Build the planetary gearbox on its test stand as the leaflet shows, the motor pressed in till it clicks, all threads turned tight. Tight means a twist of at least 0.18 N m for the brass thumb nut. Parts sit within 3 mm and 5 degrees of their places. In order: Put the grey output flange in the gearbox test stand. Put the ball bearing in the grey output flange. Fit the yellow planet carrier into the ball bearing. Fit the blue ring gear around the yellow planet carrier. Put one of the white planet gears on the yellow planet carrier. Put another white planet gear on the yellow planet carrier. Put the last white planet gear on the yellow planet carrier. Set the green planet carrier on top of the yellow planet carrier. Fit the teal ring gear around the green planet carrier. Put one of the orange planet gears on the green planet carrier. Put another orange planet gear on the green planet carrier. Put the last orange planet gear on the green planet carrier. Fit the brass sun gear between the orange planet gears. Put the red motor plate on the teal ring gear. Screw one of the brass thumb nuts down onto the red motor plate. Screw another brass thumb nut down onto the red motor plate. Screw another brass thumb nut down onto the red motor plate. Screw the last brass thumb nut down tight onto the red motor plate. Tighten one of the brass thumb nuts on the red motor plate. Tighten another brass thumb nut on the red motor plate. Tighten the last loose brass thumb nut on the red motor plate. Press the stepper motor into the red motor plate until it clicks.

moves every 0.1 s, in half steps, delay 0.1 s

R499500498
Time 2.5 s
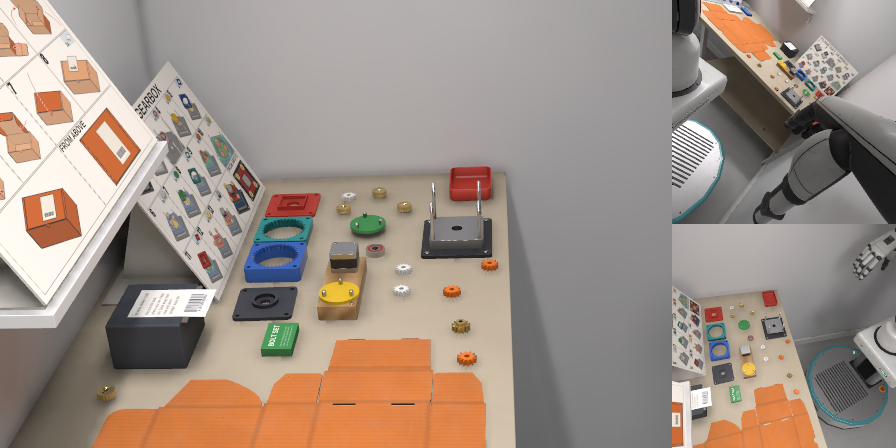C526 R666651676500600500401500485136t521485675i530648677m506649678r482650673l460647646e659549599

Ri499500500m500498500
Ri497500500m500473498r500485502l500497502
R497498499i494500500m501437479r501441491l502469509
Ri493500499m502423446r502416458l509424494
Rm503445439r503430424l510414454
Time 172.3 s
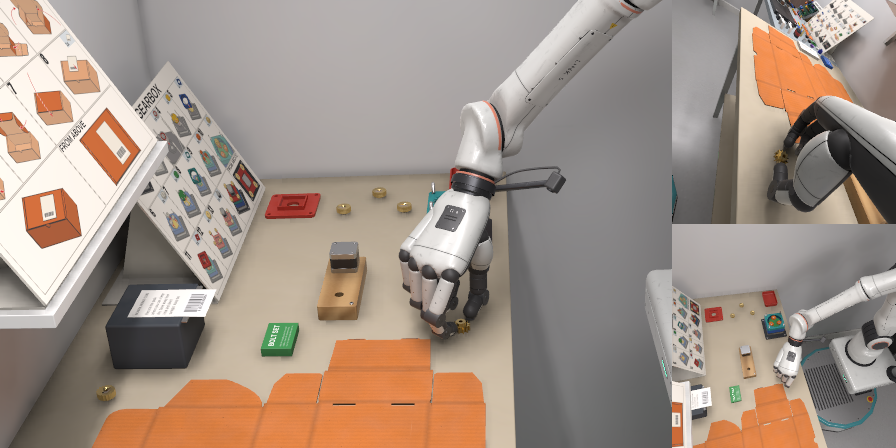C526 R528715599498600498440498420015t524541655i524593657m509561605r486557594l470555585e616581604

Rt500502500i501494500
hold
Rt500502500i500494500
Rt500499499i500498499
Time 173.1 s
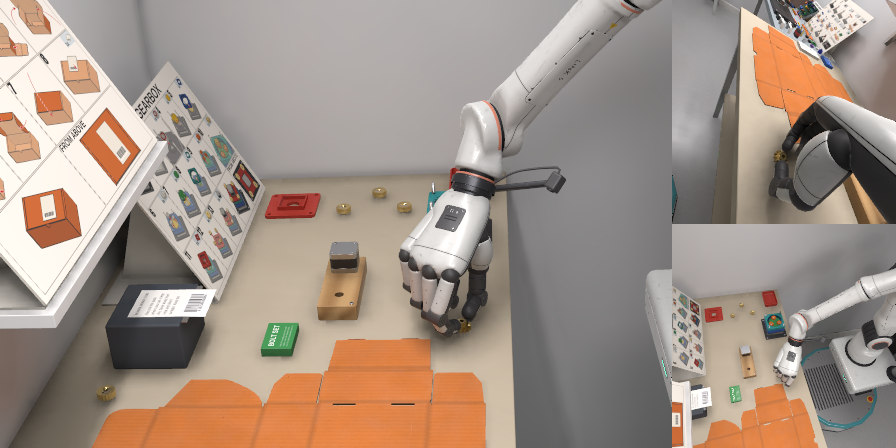C526 R528715599498600498440498420008t524544655i525585656m509561602r486557592l470556583e616581604

Rm500500496r500500496l501501496
Rt500505499m500500496r500501496l500501497
R500494500m500500496r500501496l500501497
R501488502
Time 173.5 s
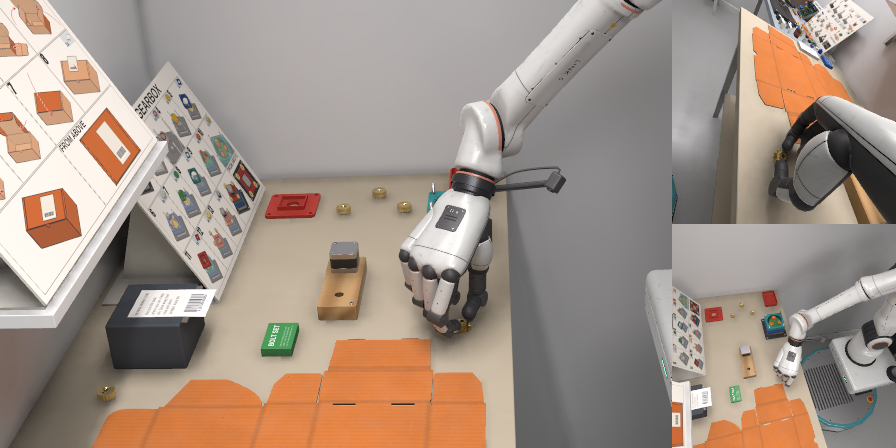C526 R528715599498600498440498420008t525544655i526585657m509561597r486557586l470557578e616581604

R501474512500502500500m500501497r499501497l500501497
R502460529500508500500
R504450552500516500500m500502498r499502498
R506444578499524498500
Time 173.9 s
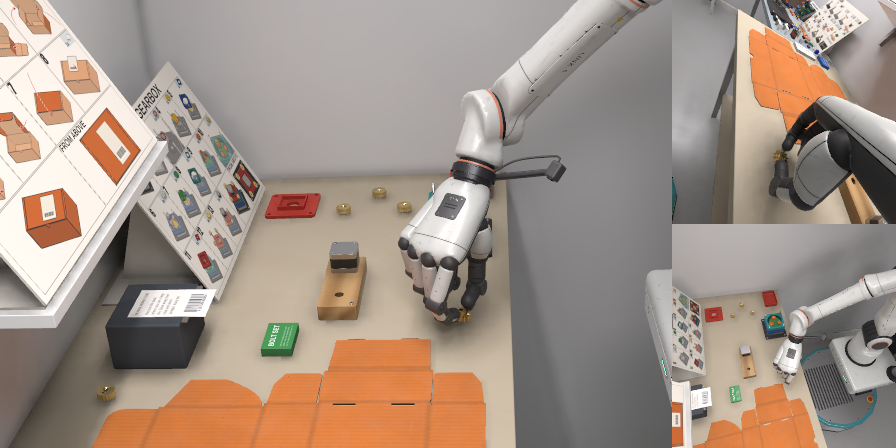C526 R528710601498600498438497422008t524544655i526585657m509562593r486558583l469558575e620580603

R507440602499532498500
R509442621500538497500
R512446634502542499500
R511454637503542498500
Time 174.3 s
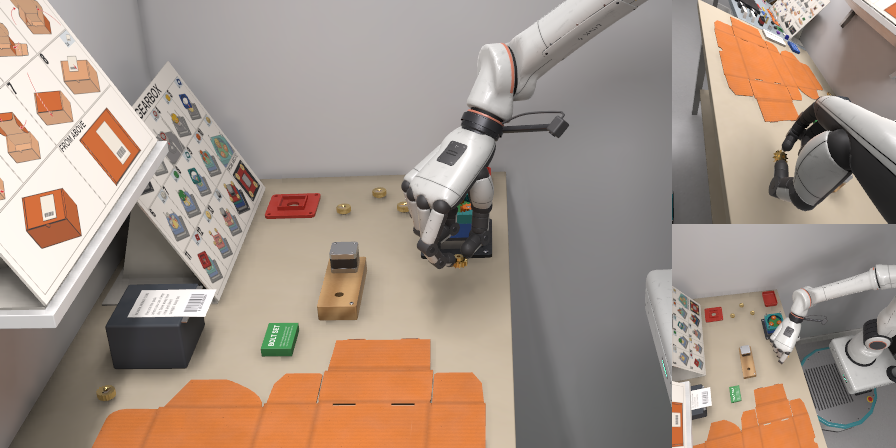C526 R530697622497600497422496438009t524544655i526585657m509564592r486560582l469559574e628579601

R510466636503542498500
R509482634502542496500
R509494621503538498500
R509502601503530498500
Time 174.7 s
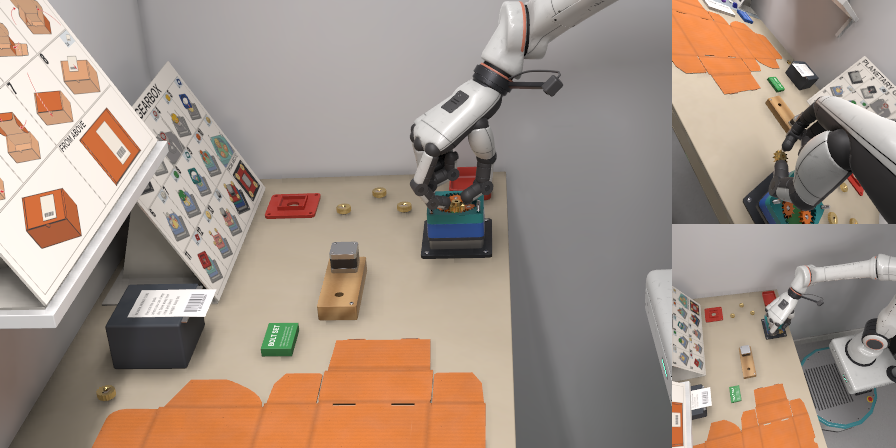C526 R532689651497600497406497465009t524544655i526585657m509564592r486560582l469559574e627579603

R507512572504522499500
R503528548504516499500
R502534526504510499500
R502530509
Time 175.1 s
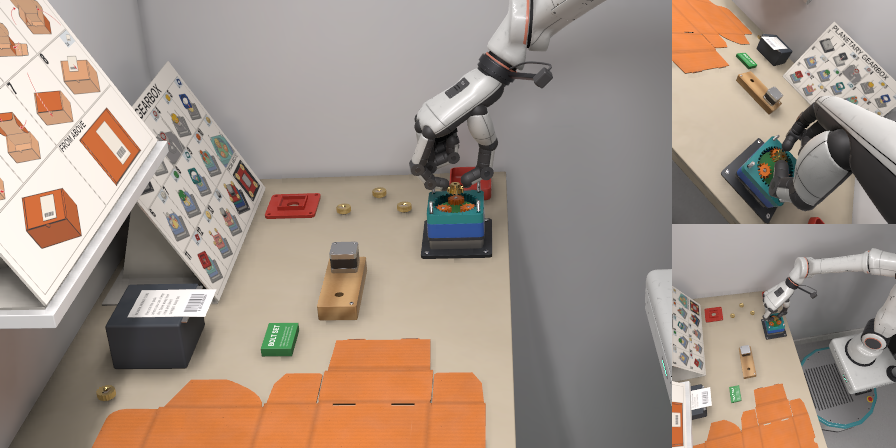C526 R533692668498600498402497483009t524544655i526585657m509564592r486560582l469559574e623580609

R500520500
hold
hold
hold
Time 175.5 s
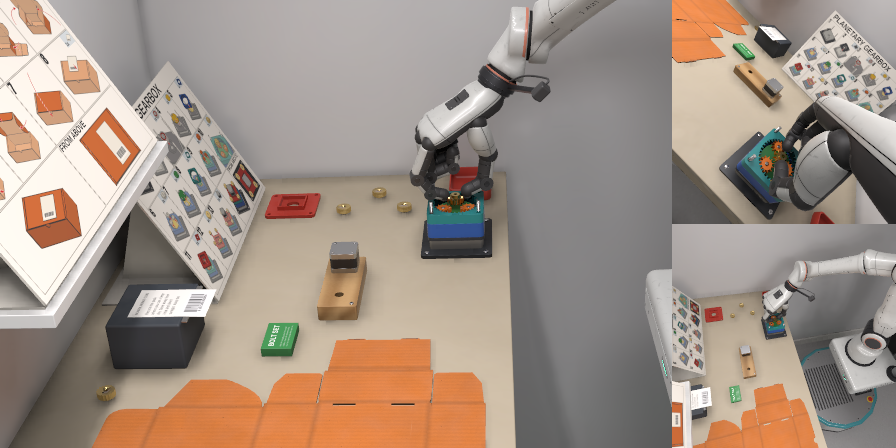C526 R533697670498600499401498484009t524544655i526585657m509564592r486560582l469559574e622581611

R500500500502498499500
R500502500500496497500
R500504500
R500506500
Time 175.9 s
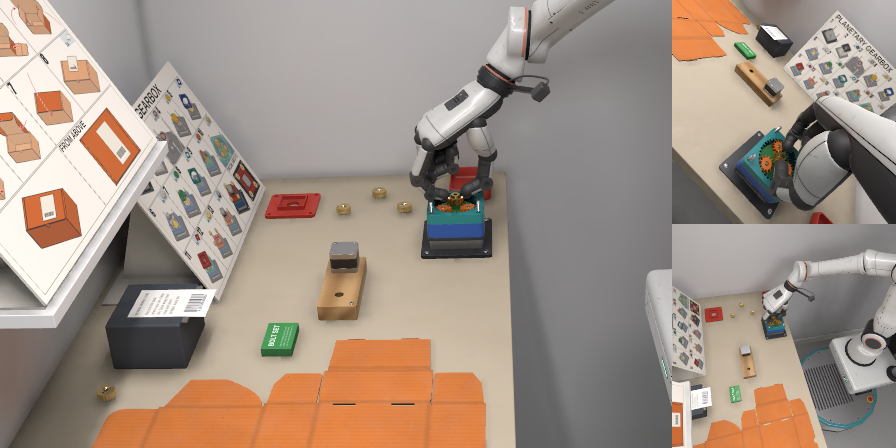C526 R533697670499600500401499483009t524544655i526585657m509564592r486560582l469559574e621581611

R502506499
R502506499
hold
hold
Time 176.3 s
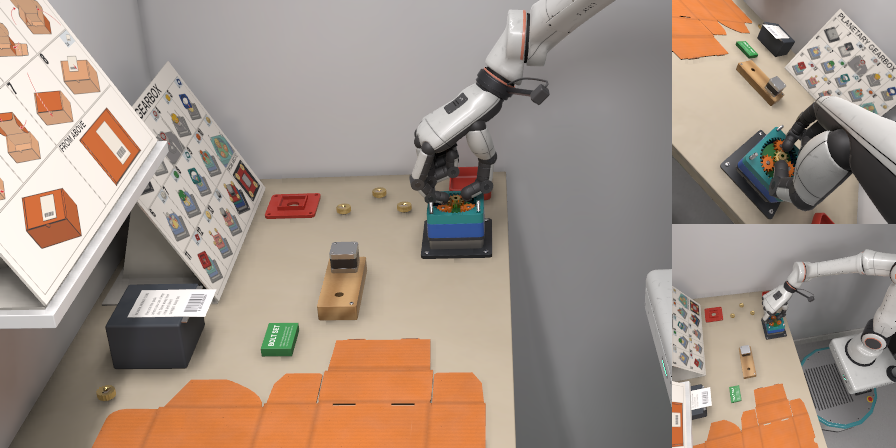C526 R533699670499600500402499483009t524545655i526585657m509564592r486560582l469559574e621581612

hold
R503500498
R502500496500498500500
R503498498500490500500
